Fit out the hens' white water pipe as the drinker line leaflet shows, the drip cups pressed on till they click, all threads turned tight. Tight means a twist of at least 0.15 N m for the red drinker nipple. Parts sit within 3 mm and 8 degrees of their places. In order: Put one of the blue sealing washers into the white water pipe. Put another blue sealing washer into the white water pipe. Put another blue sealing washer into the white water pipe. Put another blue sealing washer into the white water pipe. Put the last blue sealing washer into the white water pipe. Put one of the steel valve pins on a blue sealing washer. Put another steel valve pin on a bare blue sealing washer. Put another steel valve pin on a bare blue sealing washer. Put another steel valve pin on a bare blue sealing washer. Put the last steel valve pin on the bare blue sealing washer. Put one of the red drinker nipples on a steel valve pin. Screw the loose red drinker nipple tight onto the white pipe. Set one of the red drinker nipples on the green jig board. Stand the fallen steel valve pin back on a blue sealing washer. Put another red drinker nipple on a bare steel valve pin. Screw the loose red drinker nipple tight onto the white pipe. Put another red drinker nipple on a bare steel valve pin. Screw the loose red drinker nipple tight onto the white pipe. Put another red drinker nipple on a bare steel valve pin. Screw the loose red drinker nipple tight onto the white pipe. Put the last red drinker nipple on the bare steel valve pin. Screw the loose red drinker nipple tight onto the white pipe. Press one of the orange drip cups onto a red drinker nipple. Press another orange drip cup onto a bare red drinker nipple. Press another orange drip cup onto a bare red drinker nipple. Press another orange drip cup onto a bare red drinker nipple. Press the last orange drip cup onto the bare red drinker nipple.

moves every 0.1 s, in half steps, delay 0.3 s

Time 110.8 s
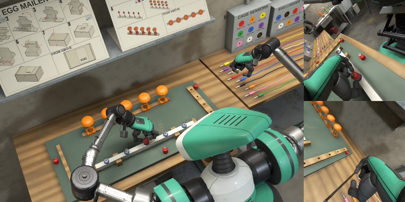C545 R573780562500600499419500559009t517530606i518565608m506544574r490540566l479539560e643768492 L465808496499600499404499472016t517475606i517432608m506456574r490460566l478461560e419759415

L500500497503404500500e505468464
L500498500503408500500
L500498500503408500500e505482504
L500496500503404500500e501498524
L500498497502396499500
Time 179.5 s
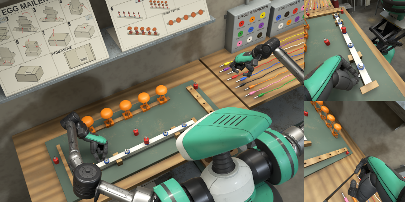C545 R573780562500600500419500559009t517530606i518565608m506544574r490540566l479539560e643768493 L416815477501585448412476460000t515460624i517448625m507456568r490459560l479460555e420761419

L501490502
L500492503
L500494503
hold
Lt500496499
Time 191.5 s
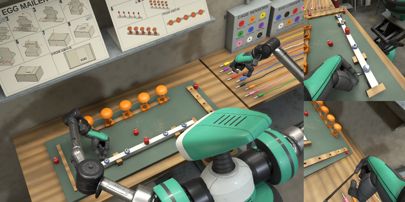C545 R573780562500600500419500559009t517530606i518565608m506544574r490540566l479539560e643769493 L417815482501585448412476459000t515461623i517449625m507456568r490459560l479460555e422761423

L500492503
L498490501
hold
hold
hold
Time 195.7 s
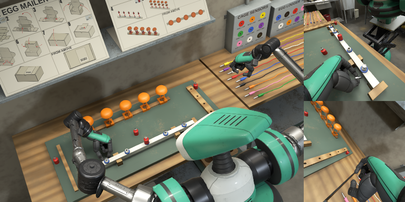C545 R573780562500600500419500559009t517530606i518565608m506544574r490540566l479539560e643768492 L420817481505587452404491475000t515464624i517445625m507456568r491460561l480460555e422764425

L498498514500496500500
L494498519500490500500t502492498i501507498m500499498
L492502523500486500500t500496499i500503499m500499500r499498500l500499500
L492502526500482500500t499498500i500503499m500500502
L493498528500478500500i500504498r499499501l500500501
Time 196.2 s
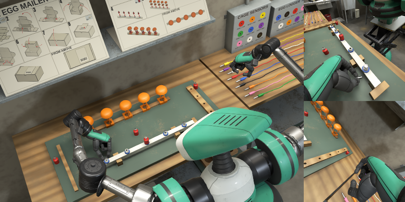C545 R573780562500600500419500559009t517530606i518565608m506544574r490540566l479539560e643768492 L420816482505587452404491473000t516461623i517448625m507456564r490459558l479460552e423764427

L495492526500478500500t499500501i500501501m499501510r500502508l500502507
L494488522500478500500t500498501
L495486516501480502500
L496486511501484502500t500496500m500500502r500500502
L498490504500490500500t500496498i501506498
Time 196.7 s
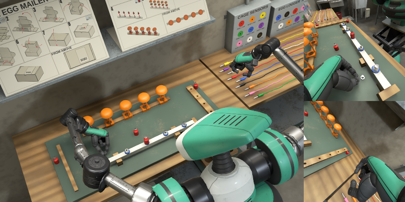C545 R573780562500600500419500559009t517530606i518565608m506544574r490540566l479539560e643768492 L418816489513587453410491458000t515461624i517448625m506456567r490459560l478460554e426766432

Lt501491497i502510497m501500498r500499498l501500498
Lt501495498i501506498m500500497r500500497
Lt500495499m500500497r500500497l501500497
L499488498m500500497r500500497
L500474497t500496499m500500497l500499498
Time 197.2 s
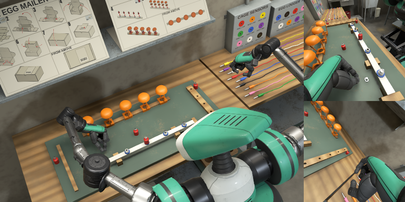C545 R573780562500600500419500559009t517530606i518565608m506544574r490540566l479539560e643768492 L417813492519587455415491447000t515460624i517449626m506456574r490460565l478461559e426766432

L502454493i500504498r500499498
L503438488
L502438486
L502452489i501504499
L501472494
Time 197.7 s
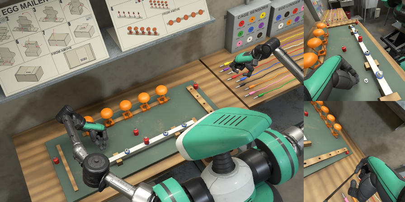C545 R573780562500600500419500559009t517530606i518565608m506544574r490540566l479539560e643768492 L417809491519587455415491448000t515460625i517449625m506456569r490459561l479460555e425764431

hold
hold
hold
Lt500497499i500503499
Lt500506501i499492502
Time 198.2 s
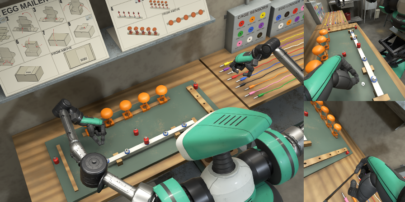C545 R573780562500600500419500559009t517530606i518565608m506544574r490540566l479539560e643768492 L418798489518587455415491448000t515460624i517448626m506456569r490459561l479460555e425760428

Lt499524503i498477503m500500502r500500501
Lt499536502i498457500m500500504r500500502l500500502
Lt501540499i500458497m500500505r500499503l501501503
Lt501530496m500500502r500499503l501502503
Lt501520496i500484497m500500502r500500502l500501503
Li499489497
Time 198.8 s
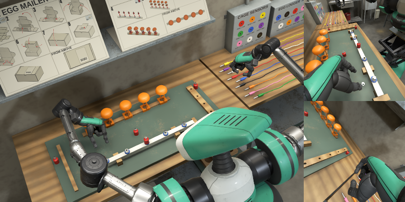C545 R573780562500600500419500559009t517530606i518565608m506544574r490540566l479539560e643768492 L418798489519587455415491448033t514487627i515420629m506456571r490459562l478460556e425760429

Lr500501501
L500500497t500495501i500503501r500501502
L501506492t500488501i500511501
L502516486502500499500t500485501i500512501
L503546478505504496500t500488497i500511497e481512467
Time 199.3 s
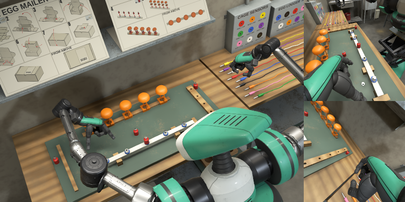C545 R573780562500600500419500559009t517530606i518565608m506544574r490540566l479539560e643768492 L418798489519587455415491448071t515512623i515396624m506456574r490459565l478461560e425760429

L504574472508510494500t500489491i500510489e480520463
L502578476508510494500t501487483i501512482
L501560484505506496500i501510486
L500532493503504498500t500490490i501510492
L500512497t500490497i501511499
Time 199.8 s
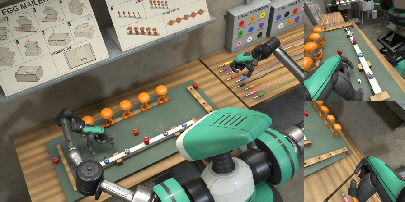C545 R573780562500600500419500559009t517530606i518565608m506544574r490540566l479539560e643768492 L419810484519588457413495451040t515491619i515416619m506456574r490460566l478461560e421763422

L500500500500500500500t501490499i501510500
Lt501492500i500505500
Lt500501500i500501499
Lt500502499i501503498m500500498r500500498l501499498
L502502499t500499499i501506498m500500497r500500497l501500497
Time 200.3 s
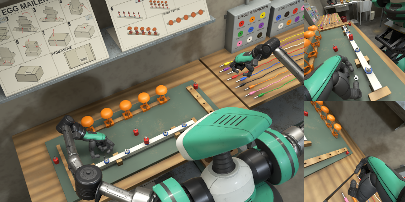C545 R573780562500600500419500559009t517530606i518565608m506544574r490540566l479539560e643768492 L419816483519589458412497453016t517475607i517432608m506456574r490460566l478461560e420766420

L504516495i500501501m500500501r499500500l501500500
L504530492t500498500m500500502r500500501l500500502
L502530493t500499500i500501500m500500501r500500501l500500501
L502520499t501499501i500499500m500500501r500500501l500500501
hold
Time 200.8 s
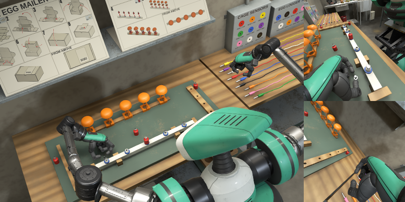C545 R573780562500600500419500559009t517530606i518565608m506544574r490540566l479539560e643768492 L419818483519589458412497453012t517473606i518436607m506457573r490460565l479461558e420766420

L500502500
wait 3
Lt500495500i500504501
hold
Li500505500
Lt500498499i501505500
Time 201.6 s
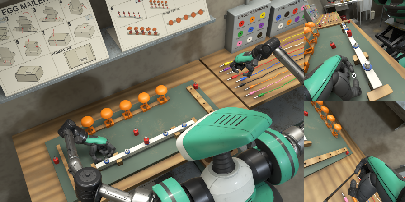C545 R573780562500600500419500559009t517530606i518565608m506544574r490540566l479539560e643768492 L419821482519589458412497453012t518472607i518435607m506457575r490460566l479461560e419768419

Lt500498499i501505500
Li501505500
Lt500497500i500505500
Lt500500499i500501499m500500499r500500499
Lt500498498i500502498m500500497r500500498l500500498
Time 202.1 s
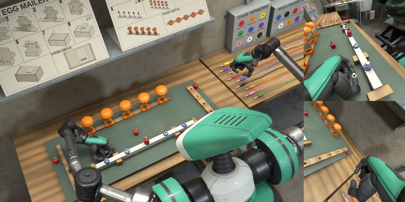C545 R573780562500600500419500559009t517530606i518565608m506544574r490540566l479539560e643768492 L419821482519589458412497453003t518467606i519441608m506457575r490460566l479461560e419768419

Lt501495497i501504497r500500497l501500497
L500496500t500497499i500502499m500500497r500500497
L498490504t500500499i500501500m500500497r500500497l501499497
L496482508t500501500m500500497r500500497
L494474515m500500497l500500498
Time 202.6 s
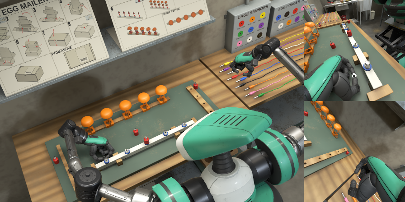C545 R573780562500600500419500559009t517530606i518565608m506544574r490540566l479539560e643768492 L419822482519589458412497453001t518466605i519443607m506457572r490460565l479461558e419768419

L495474514t500498500i501503499m500500497r500499498l500499498
L498484507
hold
Lt500497499i500503499r500499499
hold
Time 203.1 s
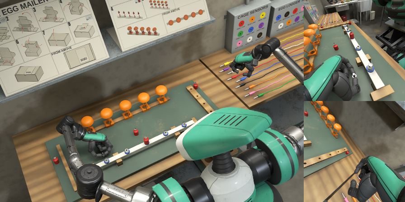C545 R573780562500600500419500559009t517530606i518565608m506544574r490540566l479539560e643768492 L418817485519589458412497453002t518467606i519443608m506456568r490460561l479460555e421767422

L497496500506488505500
L491488502522466516500e474476415
L484484502535444527500
L483488500539434536500i501504498m500499500
L484492505537430543500t500496498m500499499r500499499l500500499
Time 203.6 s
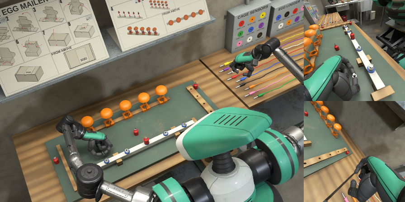C545 R573780563500600499419500559009t517530606i518565608m506544574r490540566l479539560e643768492 L418816485519589460413497451001t518466606i519443608m506457567r490459559l479459554e420767421

L486496508533430548500t500495498i501505497m500499498r500499498l500499498
L486500511527430550500i501506497m500499497
L488502511521432552500t501494498r499499498
L491502514513432555500l500500499
L490502517506432555500i501507496m500500499e498478531
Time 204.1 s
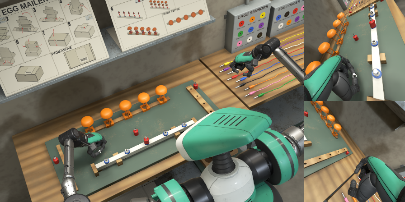C545 R573780562500600500419500559009t517530606i518565608m506544574r490540566l479539560e643768492 L413815487500600494454495411001t518466606i519443608m506456566r490458558l478459553e416764389

L488504521500430557500r500500499e499462573
L485506524494430556500
L487514522491438552500
L493514518492456536500
L499512508494476519500
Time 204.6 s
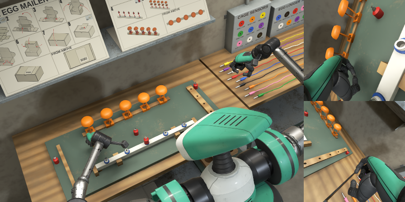C545 R573780562500600500419500559009t517530606i518565608m506544574r490540566l479539560e643768492 L409816490458590489514495401001t518466606i519444608m506455563r490457556l478458551e416761389

L498506501497490510500i501506497
Lt500497499i501504498
Lm500500501r500500501l501500501
Lm500501503r500501502l501501502
L500500500
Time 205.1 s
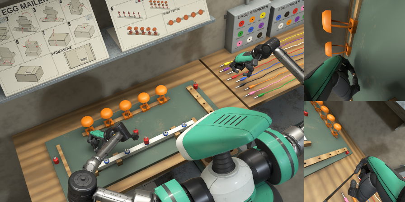C545 R573780562500600500419500559009t517530606i518565608m506544574r490540566l479539560e643768492 L406819493443575467547497412001t518466606i518444608m506455563r490457556l478458551e418757409

L500502500r500501502
L500506500
L500506500
L499504498
hold
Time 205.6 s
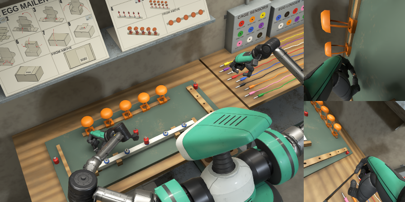C545 R573780562500600500419500559009t517530606i518565608m506544574r490540566l479539560e643768492 L406819493443575467547497412001t518466607i519443608m506456566r490458558l479459553e418757409

L502500499
hold
hold
L500500500t500498499i500502499m500500501
L499502498t500499500i500501500m500500501
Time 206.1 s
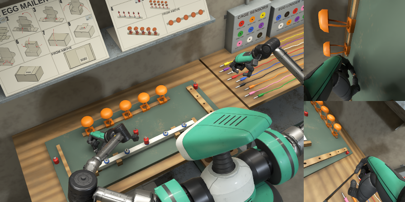C545 R573780562500600500419500559009t517530606i518565608m506544574r490540566l479539560e643768492 L406820493443575467547497412001t518466607i519443608m506456566r490459559l479459553e418758409

Lt500501500i500499500m500500499
Lt500502500i500498500m500500499
Lt500503500i500498500
L500500500t500503500i500497499
Lt500505500i499493499m500500503r500500502l500500502
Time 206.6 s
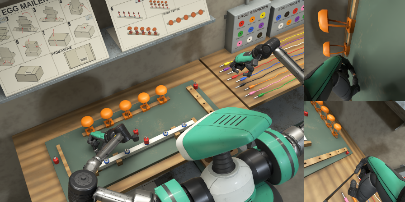C545 R573780562500600500419500559009t517530606i518565608m506544574r490540566l479539560e643768492 L406820493443575467547497412003t518467607i519442608m506456566r490459559l479459553e418758409

Lt500502500m500500506r500500503l500501504
Li499496500m500500506r500500504
Lm500500505l500501504
Lt500501499i500498500m500500503r500500502
L502498499m500500502r500500502
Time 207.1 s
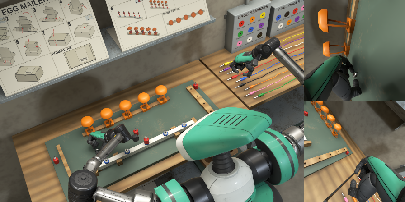C545 R573780562500600500419500559009t517530606i518565608m506544574r490540566l479539560e643768492 L406820493443575467547497412011t518472607i518435607m506456570r490459561l478460556e418758410

L502494499500500497500l501500501
L500490500506500488500m500500501r500501501
L499486498515498474500r500501501
L498488497526496451500e488508437
L496490495538496430500e489518414
L496492498545494417500r500500501e491532404
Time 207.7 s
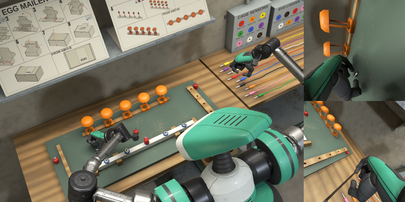C545 R573780563500600500419500559009t517530606i518565608m506544574r490540566l479539560e643768492 L406820493445577468547497412013t518472606i518433608m506456574r490459565l479461559e418758408

L495494496549494411500e497540408
L498498497548494417500
L499500498544494428500
L497500500532496446500
L497500500523496463500
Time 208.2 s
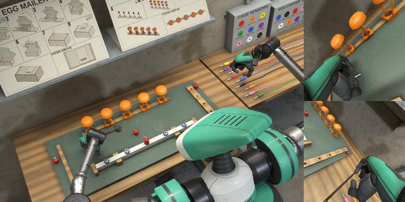C545 R573780562500600500419500559009t517530606i518565608m506544574r490540566l479539560e643768492 L408818494501600496549496413013t518473606i518433608m506456574r490460566l479461559e416764389

L500500500513498480500
hold
hold
L501510502500512500500
L502518503500524500500
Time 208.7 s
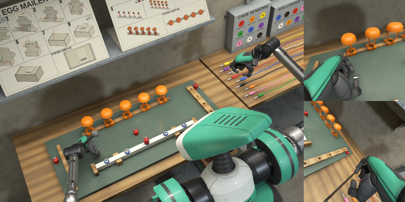C545 R573780562500600500419500559009t517530606i518565608m506544574r490540566l479539560e643768492 L409817494542588522552497414013t518473606i518433608m506456574r490460566l479461559e416770379

L502520503500520500500
L501518502
L500510500
hold
hold
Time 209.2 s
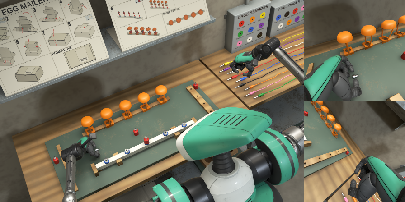C545 R573780562500600500419500559009t517530606i518565608m506544574r490540566l479539560e643768492 L409820495545588518542497409013t518473606i518433608m506456574r490460566l479461559e416770382

Li499500501
hold
L499502498
L498500497
hold
L498502497
L499504498
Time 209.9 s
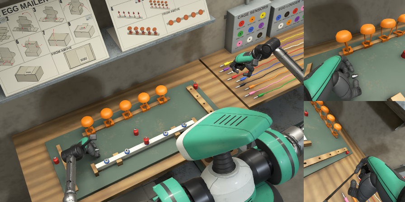C545 R573780562500600500419500559009t517530606i518565608m506544574r490540566l479539560e643768492 L409821495545588518541498409013t518473606i517433608m506456574r490460566l479461559e416770382

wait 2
Lt499497501i500503501
Lt500495500i501505500
Lt500496500
Lt500497500i500505500
L502502499i500505500
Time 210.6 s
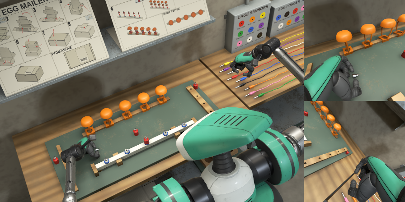C545 R573780562500600500419500559009t517530606i518565608m506544574r490540566l479539560e643768492 L409821495545588518541498409012t518472606i517434608m506456574r490460566l479461559e416770382

hold
Lt500498500i500505500
Lt500497500i500504500
Lt500499500i500500501
Lt500499499i500501499m500500499r500500499
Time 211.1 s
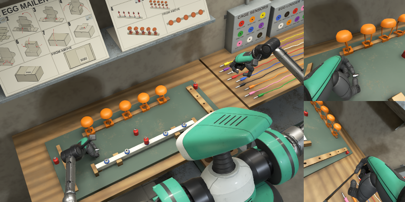C545 R573780562500600500419500559009t517530606i518565608m506544574r490540566l479539560e643768492 L409821495545588518542498409003t517467606i518441607m506456574r490460566l479461559e416770382

Lt501497498i501503498m500500497r500500497l500500498
Lt501495497i501505497
L500500500m500500497r500500497l501500497
L500492500m500500497r500500497
L500484500t500498500i500503500m500500497r500500497l501499498
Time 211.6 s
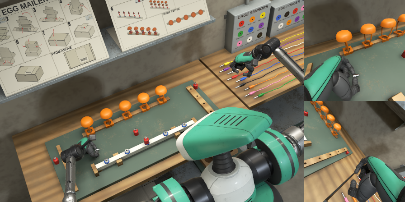C545 R573780562500600500419500559009t517530606i518565608m506544574r490540566l479539560e643768492 L409821495545588518542497409002t518466606i519443607m507456573r490460565l479461559e416770382

L500472500i500502500m500500497r500500497l500500498
L502470499m500500497r500499498l500500498
L502478499l500499499
Ll500499499
hold
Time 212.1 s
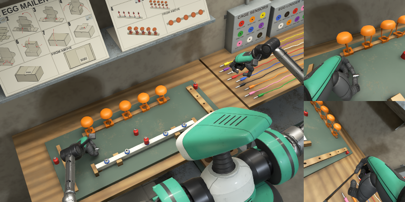C545 R573780562500600500419500559009t517530606i518565608m506544574r490540566l479539560e643768492 L409819495545588518542497409001t518466606i518443608m507456568r490460561l479460555e416770382

hold
L510486497496500505500
L525472497492500513500
L545460494483500538500m500500501e500478503
L560458493472500560500t500497498i500503498m500499500r499499499e498464521
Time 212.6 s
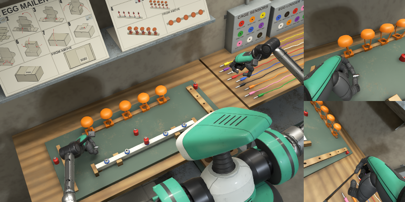C545 R573780562500600500419500559009t517530606i518565608m506544574r490540566l479539560e643768492 L409816495545588518542497409001t518466607i518443608m507456566r490459559l479460554e416770381

L564458495469498575500t501496498i501504498m500499499l500499499e499456543
L562464496467498579500i501505498m500499498r500499498l500499498e502446566
L561468495466498578500t501495498i501505498m500500497r500499498
L564470495464498579500t500494497i501505497r500499498
L568474494464498579500l500500499e533428625
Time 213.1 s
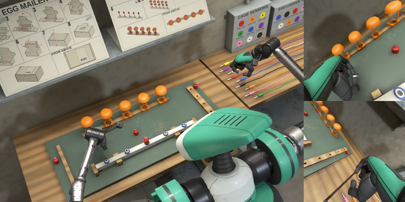C545 R573780562500600500419500559009t517530606i518565608m506544574r490540566l479539560e643768492 L420807492502600499543498410001t518466606i519443607m507455566r490458559l478459553e416763385

L570482493466498575500t500493497i501506497
L554500492473498555500
L534516495482500533500
L513516498491500514500
Lt501496498i501504498r500500499
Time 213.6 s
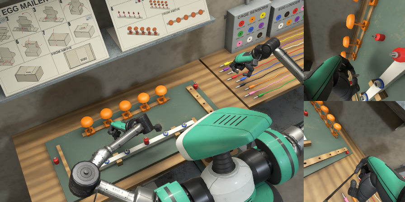C545 R573780563500600500419500559009t517530606i518565608m506544574r490540566l479539560e643768492 L434801489441575471545501410001t517465606i519444607m507455563r490457557l478459551e422747411

Lt501498499i500503499m500500501r500500501
L502500499500500500500m500500502l501500501
Lr500501502l501501502
L502500496501500502500m500500502r500501502
L512502489504500512500
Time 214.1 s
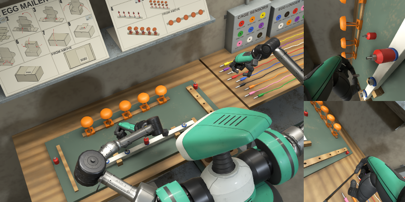C545 R573780562500600500419500559009t517530606i518565608m506544574r490540566l479539560e643768492 L436803489434568467545500411001t517466606i519444608m507455564r490457557l478459551e425745421

L522504479508500521500
L525508477507500520500
L522510479m500500501l500500501e508496514
L515510484e509490508
L512506489e508486504
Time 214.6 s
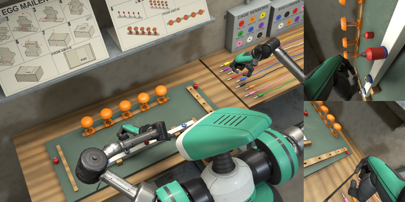C545 R573780562500600500419500559009t517530606i518565608m506544574r490540566l479539560e643768492 L439803486428562470544508411001t518466606i518444608m507456566r490458559l479460553e427745423

L506504495
hold
hold
hold
L499500498
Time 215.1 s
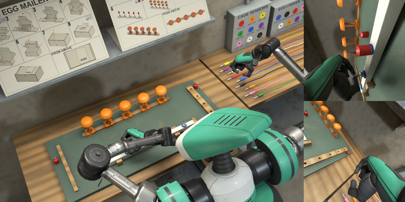C545 R573780562500600500419500559009t517530606i518565608m506544574r490540566l479539560e643769493 L442805483427561470544509411001t518466606i518444608m507456567r490458559l478460554e429743425

L499502498
L499506498
L500506500
L500506500
L500506500
hold
